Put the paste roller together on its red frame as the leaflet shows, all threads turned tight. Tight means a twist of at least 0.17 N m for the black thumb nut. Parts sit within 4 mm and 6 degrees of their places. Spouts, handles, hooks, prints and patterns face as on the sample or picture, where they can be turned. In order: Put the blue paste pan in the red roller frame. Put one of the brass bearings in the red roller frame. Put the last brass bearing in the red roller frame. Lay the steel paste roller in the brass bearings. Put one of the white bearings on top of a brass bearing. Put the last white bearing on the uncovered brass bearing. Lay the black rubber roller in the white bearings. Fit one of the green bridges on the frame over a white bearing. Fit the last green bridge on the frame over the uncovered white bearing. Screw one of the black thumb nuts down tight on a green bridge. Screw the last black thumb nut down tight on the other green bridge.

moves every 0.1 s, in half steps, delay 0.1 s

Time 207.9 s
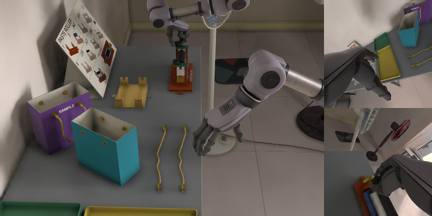C535 R510728699501600500583500556023t516527624i522564625m505564625r488542556l472541551e566663665 L534688480500600500598500520096t515512623i526395624m505394625r484394622l460398603e632670498

R500502500500416500500t499495500i501507500r500499505l500499504
R503502500500400500500t500497500i500504500r500497506l501497505
R500500500500396500500t500501500r500498507l501498506
R499498498500398503500r500499505
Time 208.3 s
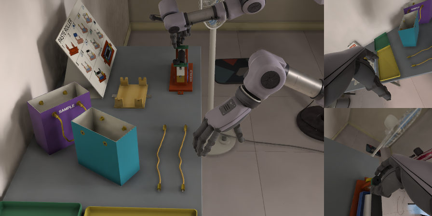C535 R510728699501600500533500594033t515522624i523570625m505570626r489540561l473538555e580667666 L534688480500600500598500520096t515512623i526395624m505394625r484394622l460398603e632670498

R499500498500400503500l500500503
R500500500498396501500r500500502
R500498500498396501500
R500498500498396501500
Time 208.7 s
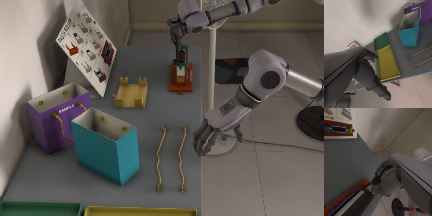C535 R510728698501600500459500591031t515524624i523570625m505570626r489540565l473538559e599663676 L534688480500600500598500520096t515512623i526395624m505394625r484394622l460398603e632670498

R500500500498396501500
R500500500498398501500
R500498500497400500500
R501498502496414501500
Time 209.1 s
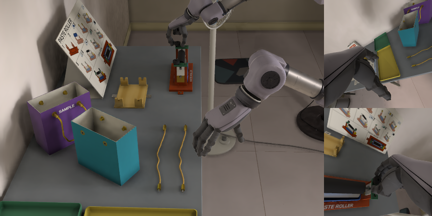C535 R511728698502600501406501535031t515524624i523570625m505570626r489540566l473538559e608649692 L534688480500600500598500520096t515512623i526395624m505394625r484394622l460398603e632670498

R498498501497432503500
R500498503498438501500
R500498503499440498500
R500498503499442498500
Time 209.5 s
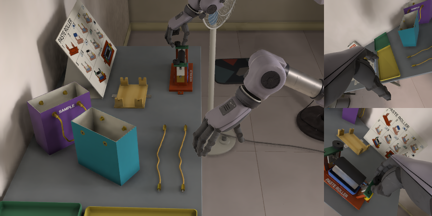C535 R511728698501600501401501483031t515524624i523570625m505570626r489540566l473538559e604638702 L534688480500600500598500520096t515512623i526395624m505394625r484394622l460398603e632670498

R498500501500442500500
R498498501500442500500
R500498500499436498500
R497496500499430498500
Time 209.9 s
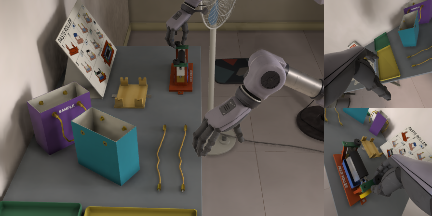C535 R511728699500600501418501443031t515524624i523570625m505570626r489540566l473538559e595631707 L534688480500600500598500520096t515512623i526395624m505394625r484394622l460398603e632670498

R499498498497422500500
R500498500499408498500
R500498500499400498500
R498500501499396496500
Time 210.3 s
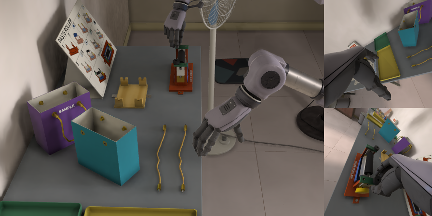C535 R511728699499600501467501406031t515524624i523570625m505570626r489540566l473538559e584637702 L534688480500600500598500521096t515512623i526395624m505394625r484394622l460398603e632670498

R500500500500396497500
R500500497500396497500
R500500500502404496500
R499498498502416496500
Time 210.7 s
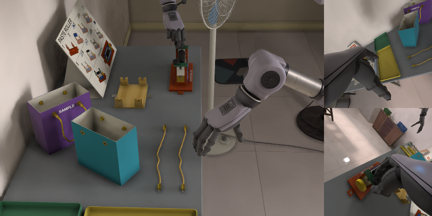C535 R511728699499600499542500409031t515524624i523570625m505570626r489540566l473538559e564647688 L534688480500600500598500521096t515512623i526395624m505394625r484394622l460398603e631670498

R500498500502438496500
R503498500502468496500
R502498499503490497500
hold
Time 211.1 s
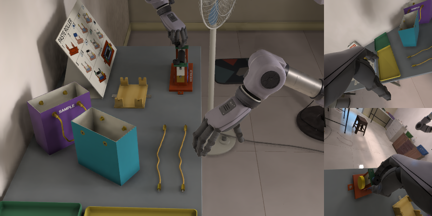C535 R510727698500600499572499431031t515524624i523570625m505570626r489540566l473538559e554649678 L534688480500600500598500520096t515512623i526395624m505394625r484394622l460398603e632670498

hold
R498500501500502500500t500503500i500497500m500497500
R498500501500504500500t500505500i499495500m500494500
R501500502500506500500t500505500i499494500
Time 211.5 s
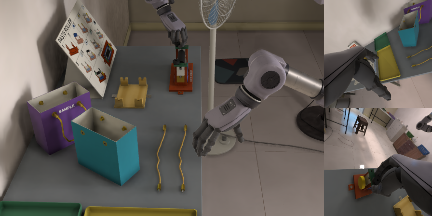C535 R510728699500600500572500430028t515525624i522568626m505568626r489540566l473538559e554650678 L534688480500600500598500520096t515512623i526395624m505394625r484394622l460398603e632670498

R501500502500508500500t500502500i499494500m500494500
R501500502502512499500t500499500i499494500m500494500
R502500499500522500500t500502499i500498499m500499499
R500500500501554502500t501511497i500496498m500496497r500500499
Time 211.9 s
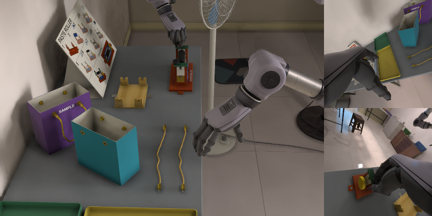C535 R511728699501600500566500425022t515526625i522563626m505562626r489540566l473538559e555649679 L534688480500600500598500520096t515512623i526395624m505394625r484394622l460398603e632670498

R500500503501586502500t502520494i499493497m500494496r500500497l500500497
R501500502500600500500t503523493i499490497m500491496
R500500500498602501500i499489497r500500497
R502498499500602503500t503520494r500500497l500500498
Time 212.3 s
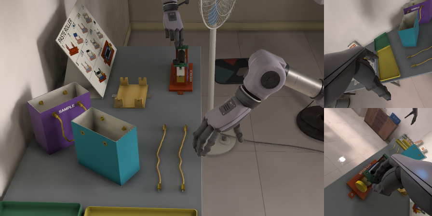C535 R511728699501600501510501400019t514529624i522563625m505563625r489540563l473538556e568646690 L534688480500600500598500520096t515512623i526395624m505394625r484394622l460398603e632670498

R502498499500606503500i499488496m500490496l500500498
R502500499498602501500r500500497l500500498
R501500502498600501500
R501500502500582503500r500501497l500501498
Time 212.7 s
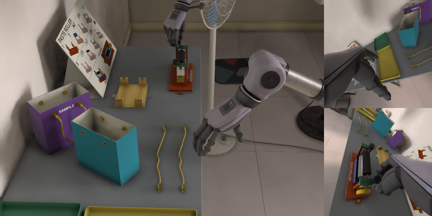C535 R510728699502600501437502422018t515530624i522563625m505562625r489540560l473538554e587635704 L534688480500600500598500520096t515512623i526395624m505394625r484394622l460398603e632670498

R503500500500564503500
R502500499500558503500
R500500500501558502500r500501499l500501498
R500500500501558502500
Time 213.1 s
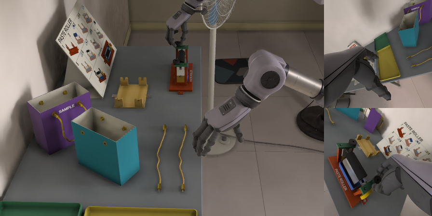C535 R511728699501600500408501462018t515530624i522564625m505562625r488541557l473539552e597632706 L534688480500600500598500520096t515512623i526395624m505394625r484394622l460398603e632670498

R502500499501558502500
R499500498501558502500r500501499l500501500
R499500498501572502500
R500500500501584502500
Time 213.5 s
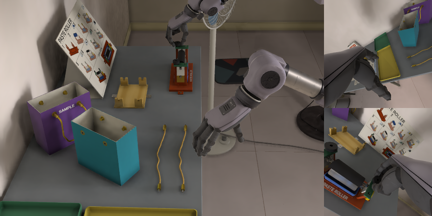C535 R510728698502600500400502506018t515530624i522564625m505562625r488542556l472540551e605640700 L534688480500600500598500520096t515512623i526395624m505394625r484394622l460398603e632670498

R500500500501594502500
R500500500501602502500
R498500501503602500500
R498500501503602500500
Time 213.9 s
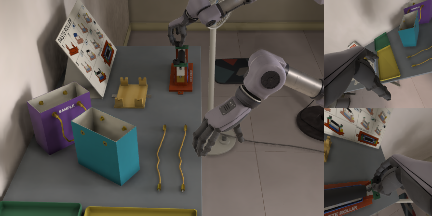C535 R510728698500600499428501570018t515530624i522564625m505562625r488543556l472540551e607653688 L534688480500600500598500521096t515512623i526395624m505394625r484394622l460398603e632670498

R498500501503604500500
R498500501502602499500m500492497
R498500501502606499500
R498500501502604499500
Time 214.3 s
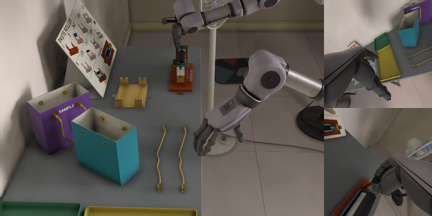C535 R510728699500600499497501600018t515529624i522563625m505562625r488543556l472540551e595665673 L534688480500600500598500521096t515512623i526395624m505394625r484394622l460398603e632670498

R500500500502604499500
R501500502502602499500
R501500502500596497500
R500498500500580497500
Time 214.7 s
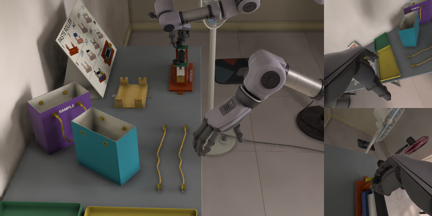C535 R510728699499600500567501574018t515529624i522563625m505562625r488543556l472540551e575666665 L534688480500600500598500521096t515512623i526395624m505394625r484394622l460398603e632670498

R500498500500552497500
R500500500500524497500
Rt502517495i499490497m500494497
Rt502514496i499492498m500495498
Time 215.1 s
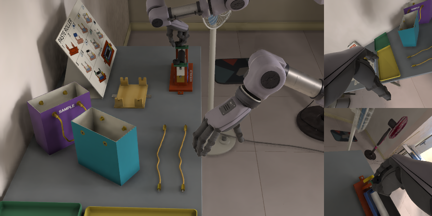C535 R510728699500600500587500549018t515529624i522563625m505562625r488543556l472540551e565663665 L534688480500600500598500520096t515512623i526395624m505394625r484394622l460398603e632670498

R501500502
Rt501507498i500496499m500497499
R501500502500498500500t500501500i500500499m500499500
R501500502500496500500t500499500m500501500
R500500500500494500500i500501500
R500500500500490500500m500501500
